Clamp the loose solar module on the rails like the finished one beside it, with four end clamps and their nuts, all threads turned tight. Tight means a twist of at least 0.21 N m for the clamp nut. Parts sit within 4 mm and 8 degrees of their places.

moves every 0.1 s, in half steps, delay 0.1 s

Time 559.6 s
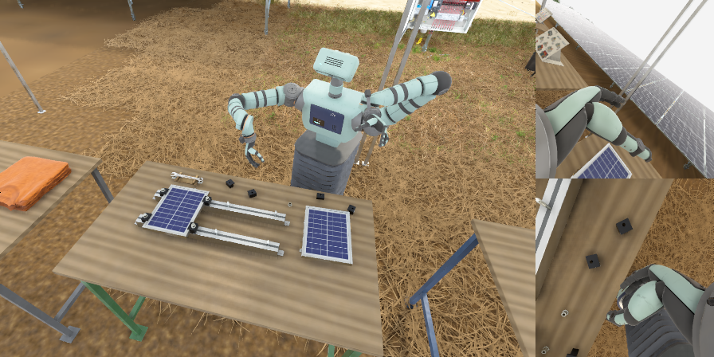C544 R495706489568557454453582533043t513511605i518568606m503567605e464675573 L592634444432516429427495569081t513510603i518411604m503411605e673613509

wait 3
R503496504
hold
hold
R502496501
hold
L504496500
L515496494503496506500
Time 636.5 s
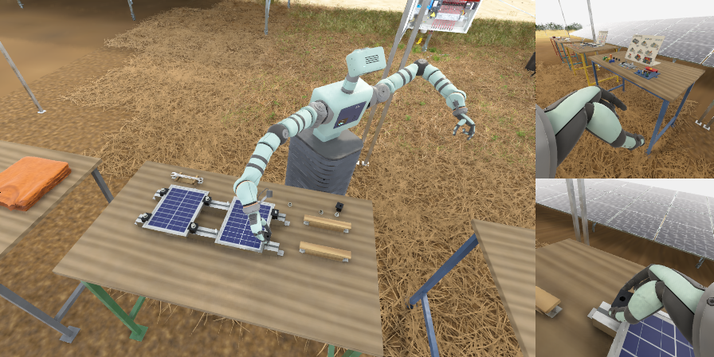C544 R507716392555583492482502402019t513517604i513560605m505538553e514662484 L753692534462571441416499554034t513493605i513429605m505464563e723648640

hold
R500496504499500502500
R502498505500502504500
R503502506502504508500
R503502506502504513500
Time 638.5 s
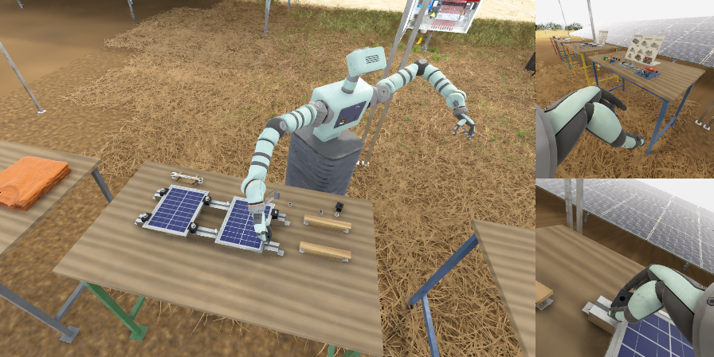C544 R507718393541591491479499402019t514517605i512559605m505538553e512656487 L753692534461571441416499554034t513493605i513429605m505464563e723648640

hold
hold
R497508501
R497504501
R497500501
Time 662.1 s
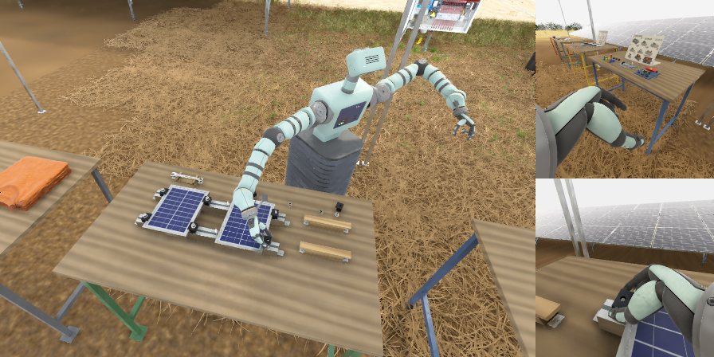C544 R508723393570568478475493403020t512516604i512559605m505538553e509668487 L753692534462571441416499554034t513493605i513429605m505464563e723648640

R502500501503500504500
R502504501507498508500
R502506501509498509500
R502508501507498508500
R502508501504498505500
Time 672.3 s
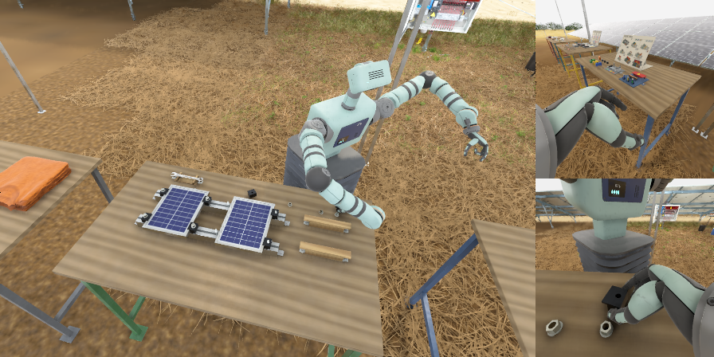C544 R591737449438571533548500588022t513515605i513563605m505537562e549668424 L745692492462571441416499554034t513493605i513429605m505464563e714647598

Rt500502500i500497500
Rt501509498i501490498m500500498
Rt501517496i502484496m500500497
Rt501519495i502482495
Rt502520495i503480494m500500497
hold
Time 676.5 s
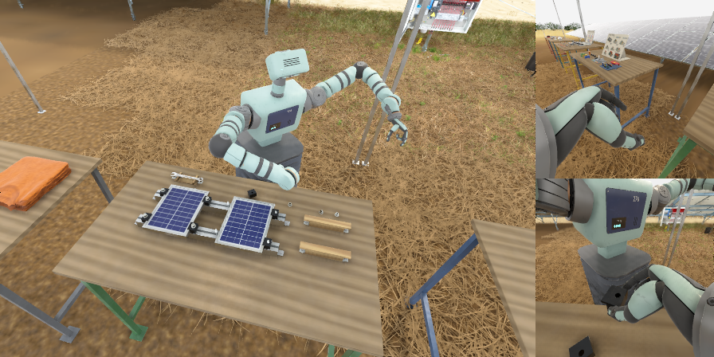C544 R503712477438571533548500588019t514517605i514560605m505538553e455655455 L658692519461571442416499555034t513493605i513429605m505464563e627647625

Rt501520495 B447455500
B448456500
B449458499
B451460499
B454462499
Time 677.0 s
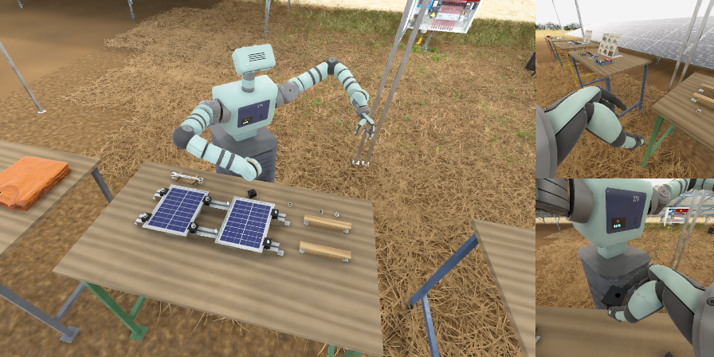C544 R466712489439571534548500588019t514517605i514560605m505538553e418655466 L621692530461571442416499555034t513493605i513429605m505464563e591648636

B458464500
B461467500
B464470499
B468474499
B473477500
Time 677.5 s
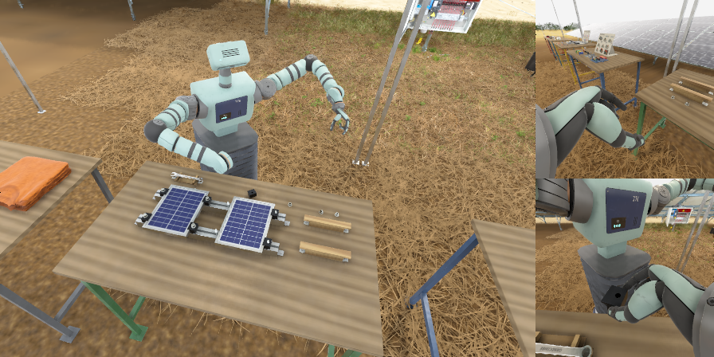C544 R438712498439571534549500587019t514517605i514560605m505538553e390655476 L592692539461571442416499555034t513493605i513429605m505464563e563648645

B477481500
B482485500
B487489500
B492493500
B496497500
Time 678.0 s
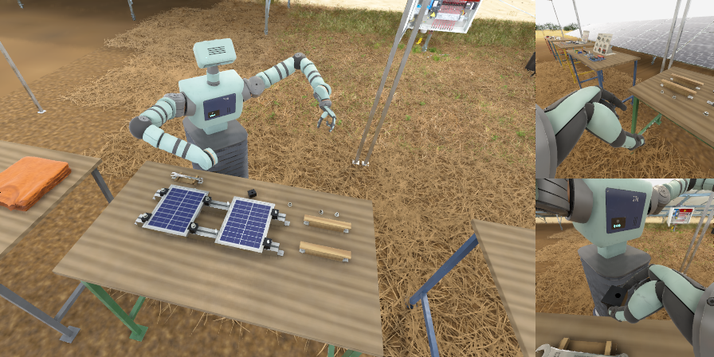C544 R422712503439572534549500587019t514517605i514560605m505538553e374655481 L577692544461571442416499555034t513493605i513429605m505464563e547648650

hold
hold
hold
hold
hold
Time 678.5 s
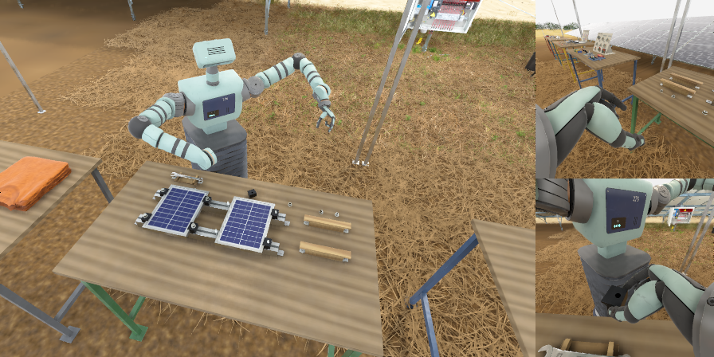C544 R423712503439571534549500587019t514517605i514560605m505538553e374655481 L577693544461571442416499555034t513493605i513429605m505464563e547647651

R499498493500490500500
R506498481500478500500
R516498467500462500500
R520498454500446500500
R521496445500438500500
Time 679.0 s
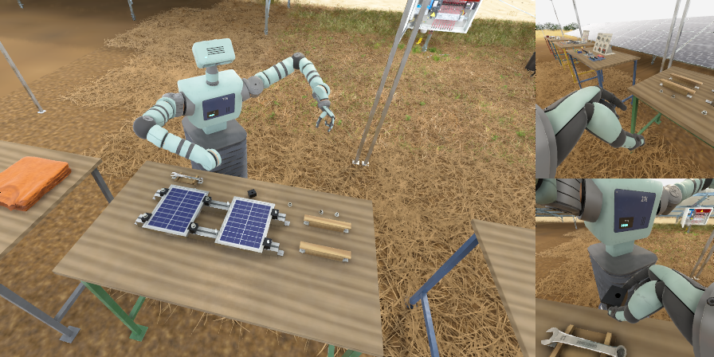C544 R424712499434571524534500594019t514517605i514560605m505538553e382654480 L577692544461571442416499555034t513493605i513429605m505464563e547647651

R522496444498434499500
R521498441498432499500
R519498440498432499500
R518496442498430499500
R518496442497430501500
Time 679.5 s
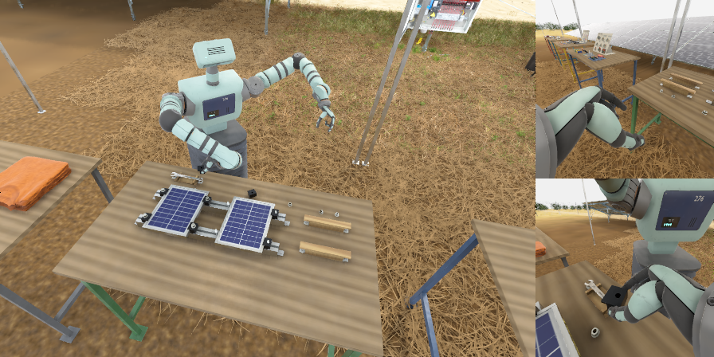C544 R431712480434572478468500595019t514517605i514560605m505538553e411646487 L577692545461571442416499555034t513493605i513429605m505464563e547647651

R517496439497432501500
R516498438500432500500
R516498438500430500500
R516498438498430499500
R514498437498430499500
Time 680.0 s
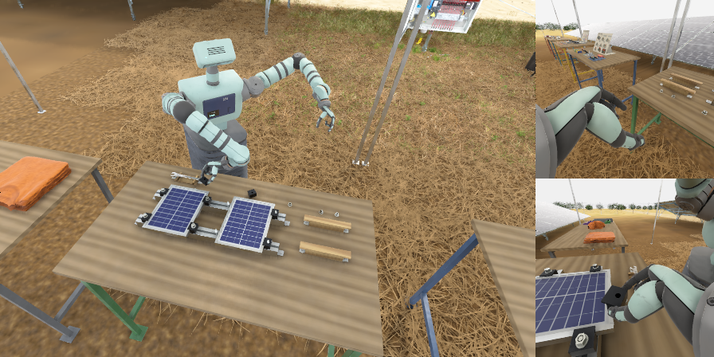C544 R436712463456572446422500563019t514517605i514560605m505538553e418642492 L577692545461571442416499555034t513493605i513429605m505464563e547647651

R514498437500432500500
R514498437500432500500
R513498434500432500500
R513498434498432499500
R513498434499432497500
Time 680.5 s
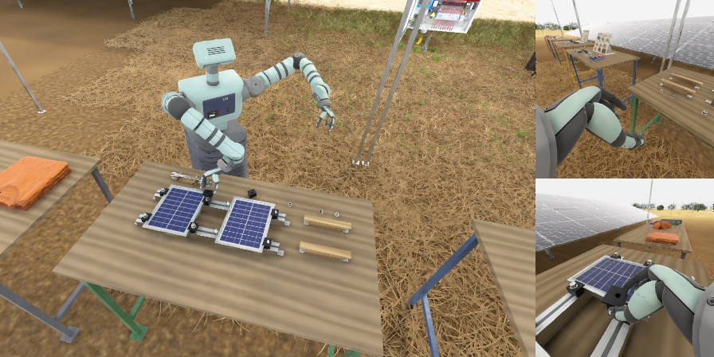C544 R442713445497572431400500504019t514517605i514560605m505538553e413638491 L577692545461571442416499555034t513493605i513429605m505464563e547647651

R513498434501430498500
R514498432500430500500
R514498432500432500500
R514498432501432498500
R515500431499432497500
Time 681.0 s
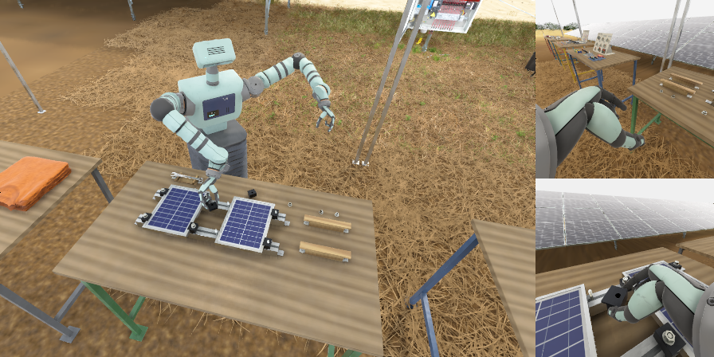C544 R449713427539572443417500444019t514517605i514560605m505538553e397638487 L577692545461571442416499555034t513493605i513429605m505464563e547647651

R513498430499432497500
R514498432500434500500
R513498439500438500500e467548484 Le503504499
R507496454499452497500
R503494470497470496500
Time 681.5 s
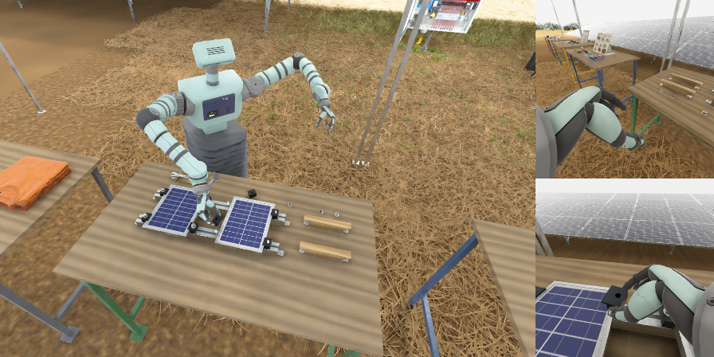C544 R455713408565573478468500405019t514517605i514560605m505538553e382649482 L577692544461571442416499555034t513493605i513429605m505464563e547647651

R500494487499486497500
R499496497
hold
R498496504498500499500
hold
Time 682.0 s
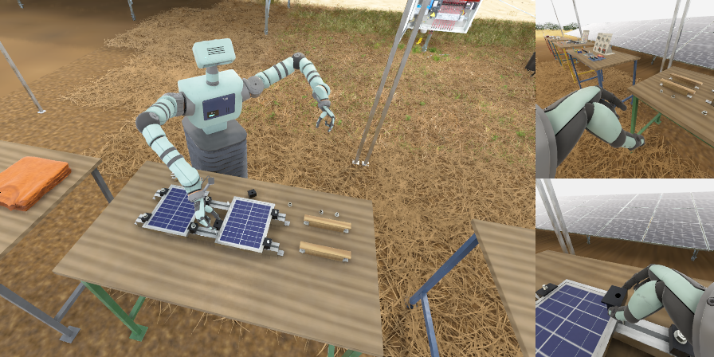C544 R456713405568572485477500403019t514517605i514560605m505538553e383650481 L577692544461571442416499555034t513493605i513429605m505464563e547647651

R497498501
hold
hold
R493502505
R488508505500498500500
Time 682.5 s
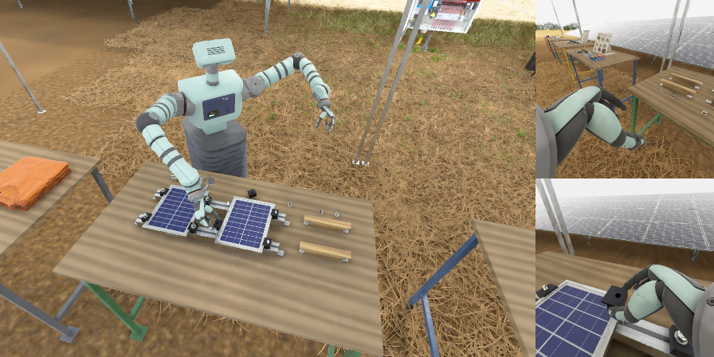C544 R456713405568572484477500403019t514517605i514560605m505538553e382650481 L577692544461571442416499555034t513493605i513429605m505464563e547647651

R485516503
R485518503
R489514503
R496506503
R498502504
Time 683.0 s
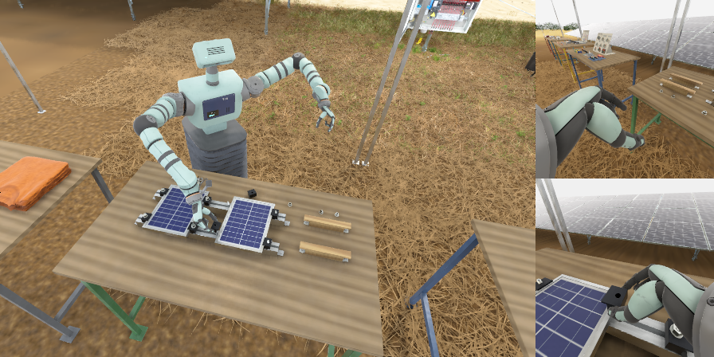C544 R453717405568572485478500402019t514517605i514560605m505538553e380653481 L577692544461571442416499555034t513493605i513429605m505464563e547647651

R498498504502500501500
hold
hold
hold
hold
R498500504499498497500
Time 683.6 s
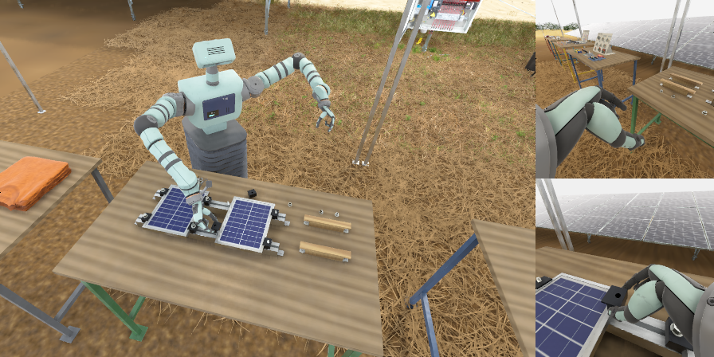C544 R453718406567572485478500402019t514517605i514560605m505538553e380653481 L577692544461571442416499555034t513493605i513429605m505464563e547647651

R498504504
R497506501
R499506502
R498506504
R498506504
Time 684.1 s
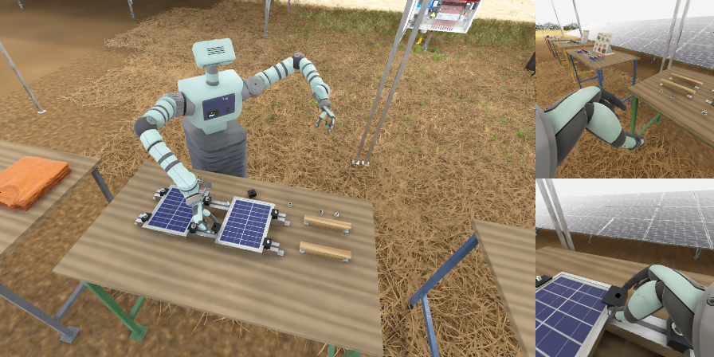C544 R453719406568572486479500402019t514517605i514560605m505538553e380655480 L577692544461571442416499555034t513493605i513429605m505464563e547647651

hold
R497498501
hold
hold
hold
R499500502503502504500
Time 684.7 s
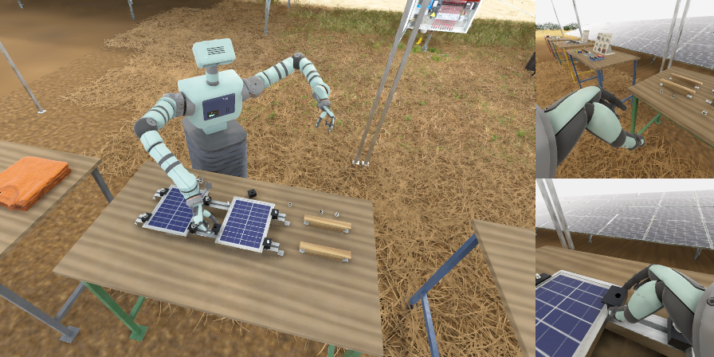C544 R453721406568572486479500402019t514517605i514560605m505538553e379656480 L577692544461571442416499555034t513493605i513429605m505464563e547647651

R499500502505502507500
R499502502507502508500e527490501
R499504502507504508500
R499506502e514506499
R499504502501500503500e505510498
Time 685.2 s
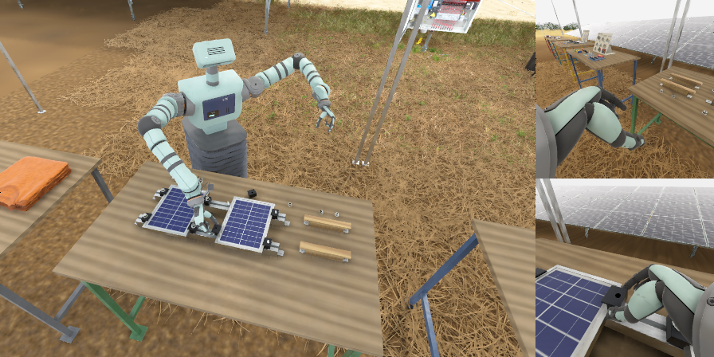C544 R453722406564576488477504403019t514517605i514560605m505538553e384653480 L577692544461571442416499555034t513493605i513429605m505464563e547648651

R496504503502500501500e502514496
R498504504e499514497
hold
hold
hold
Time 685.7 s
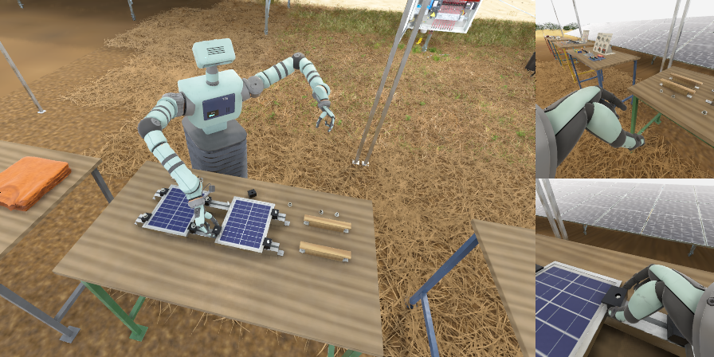C544 R453724406563577489477505403019t514517605i514560605m505538553e384656480 L577692544461571442416499555034t513493605i513429605m505464563e547647651

hold
hold
hold
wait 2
R498502504496498495500
R497506505493498492500
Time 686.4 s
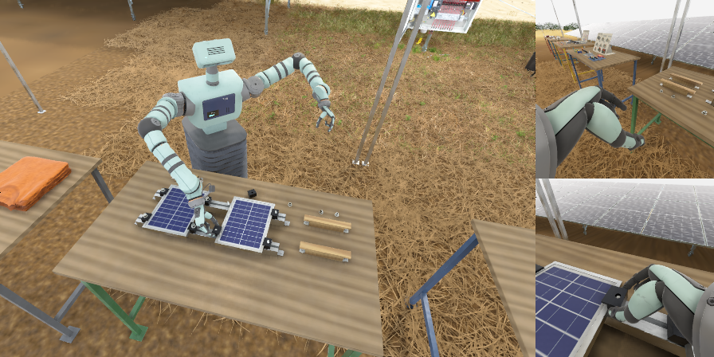C544 R453724406563577488477504403019t513517605i514560605m505538553e383656480 L577692544461571442416499555034t513493605i513429605m505464563e547647651

R495512504493498492500
R496514503493498492500
R496510503494498494500
R496504503
hold
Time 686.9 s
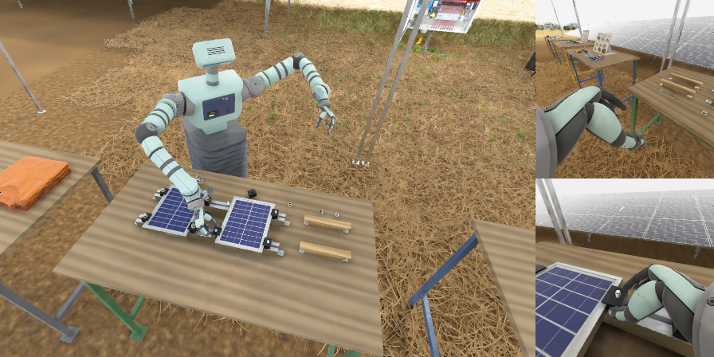C544 R453727406568572485479500402019t513517605i514560605m505538553e378662479 L577692544461571442416499555034t513493605i513429605m505464563e547647651

R499498502
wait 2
Rt502515497i501486497
Rt500505499i500495499
Rt500499500i500501500
Rt500499500i500501500
Rt500498500i501501500
Rt500498500i500502500
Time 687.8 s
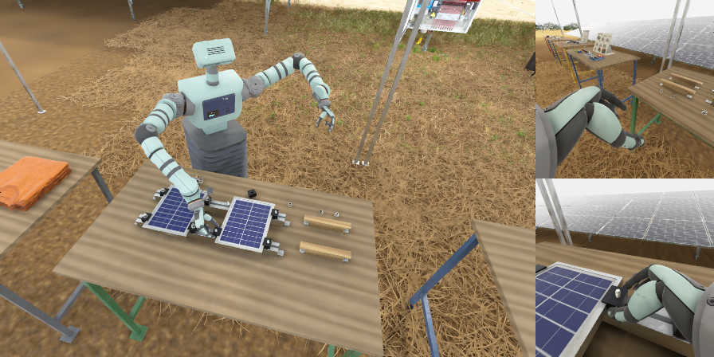C544 R453727406568572485479500402022t514515605i514562605m505538553e378663479 L577692544461571442416499555034t513493605i513429605m505464563e547647651

Rt500494500i500506500m500500501
Rt499492500i499509500m500499505
Ri499507500m500500505
Rm500500505
Rm500500505
Rm500499504
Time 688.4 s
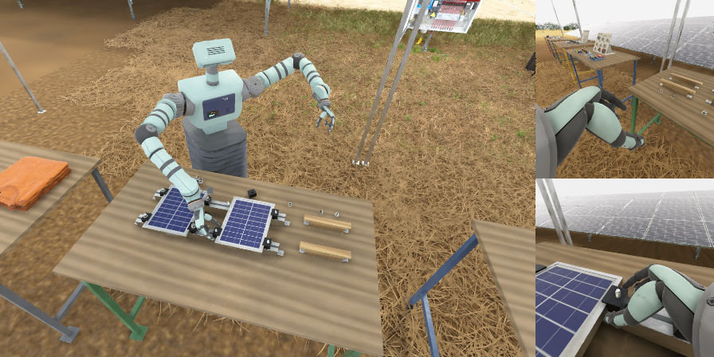C544 R453727406568572485479500402034t513507605i513571606m505537559e378663479 L577692544461571442416499555034t513493605i513429605m505464563e547647651

R496496503
R494490503
R489482503
R484464505
R475450509
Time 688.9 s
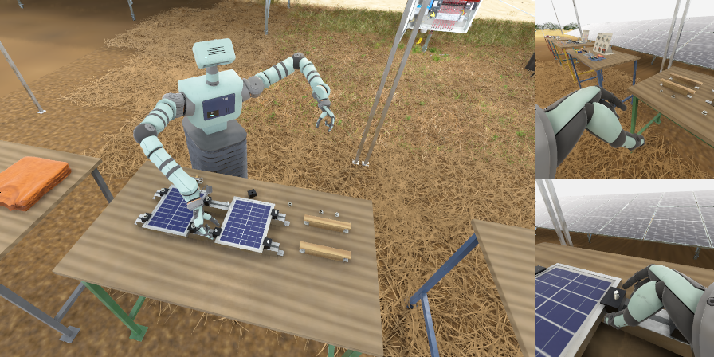C544 R452725406568572485479500402034t513507605i513571605m505536562e377662479 L577692544461571442416499555034t513493605i513429605m505464563e547647651

R459442516
R444444524e448450520
R428452531
R414460537
R408464539
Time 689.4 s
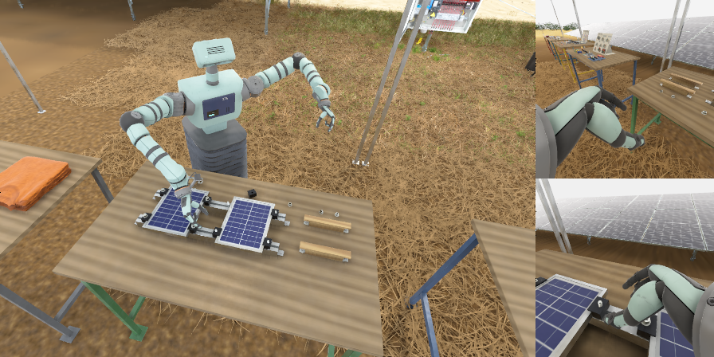C544 R440712411568571485479499402034t513507605i513571605m505536562e364650484 L577692544461571442417499555034t513493605i513429605m505464563e547647651

R410464540
R410464540e417492552
R410464540e418500558
R410464540e420510563
R412462541
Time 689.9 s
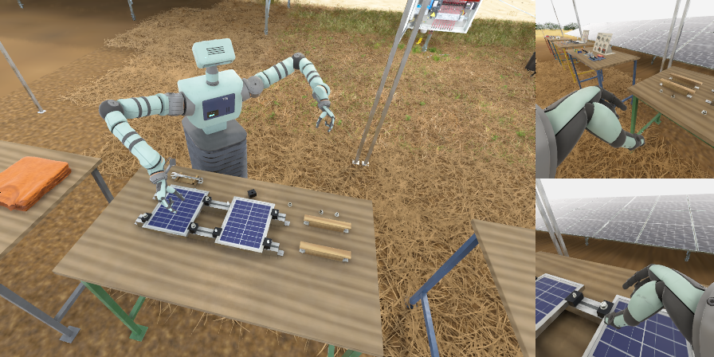C544 R415702421568572484478499402034t513507605i513571605m505536562e339646499 L577692544461571442416499555034t513493605i513429605m505464563e547648650

R413464539
R419468536
R440476526
R461484517
R482490508
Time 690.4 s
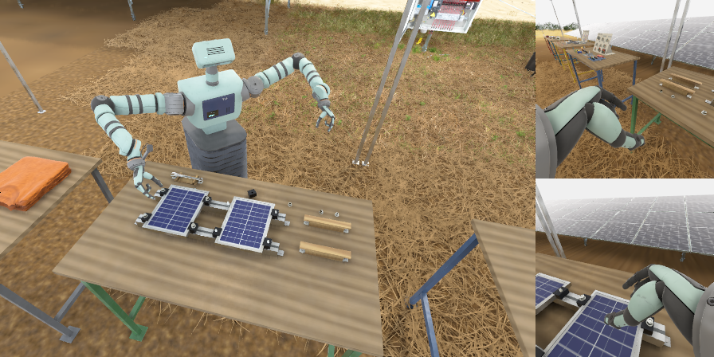C544 R394694430568572485479499402034t513507605i513571605m505536562e322652516 L577692545461571442416499555034t513493605i513429605m505464563e547648650

hold
hold
hold
hold
hold
L498498499498498504500
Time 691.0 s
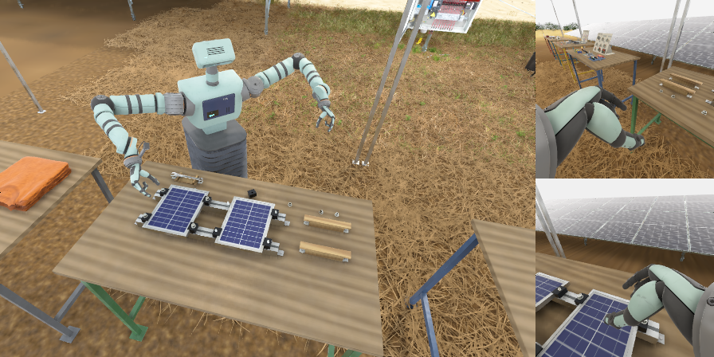C544 R392693431568572485479500402034t513507605i513571605m505536562e321653518 L577692544461571442416499555034t513493605i513429605m505464563e547648650

L496500495497496510500
L492502489498492517500
L489502483497490521500
L486504479495488527500
L484504475493484533500
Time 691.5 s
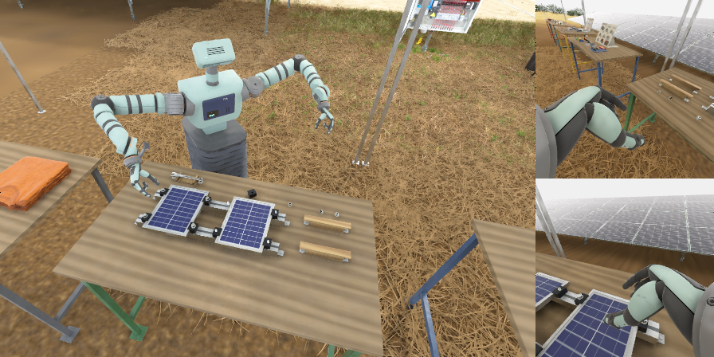C544 R392693431568572485479500402034t513507605i513571605m505536562e321653518 L574693540454562436414486549034t513493605i513429605m505464563e549650648

L481506469494480540500
L479508463493478546500
L476508460495476552500
L473510453495472554500
L471510450497470560500
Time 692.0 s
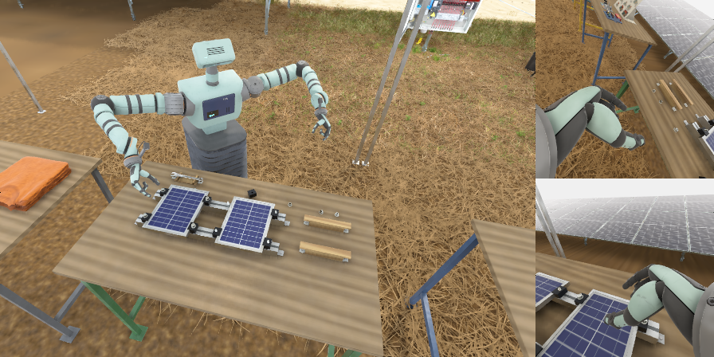C544 R392693431568572485479500402034t513507605i513571605m505536562e321653518 L569695530447539424418454533034t513493605i513429605m505464563e553656643

L467510448498468563500
L464510446500466566500e517526452
L458512443501464569500
L456512442503462570500
L453514440507462570500
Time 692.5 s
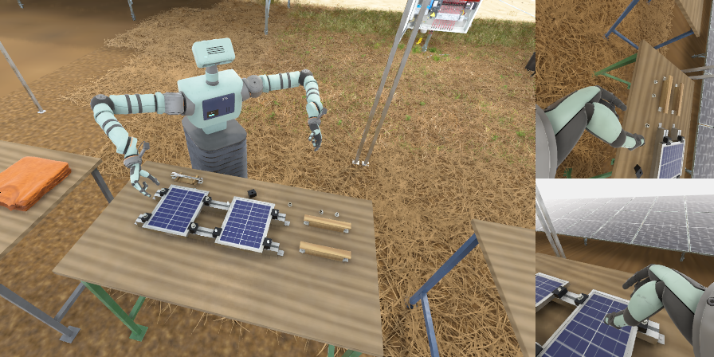C544 R392693431568572485479500402034t513507605i513571605m505536562e321653518 L558698512462507408459409510034t513493605i513429605m505464563e559666628

L448514442509460571500
L442514443509458571500e504522429
L438512446511458572500e501518428
L433510447513458571500e497518430
L428510452514458569500e494518428
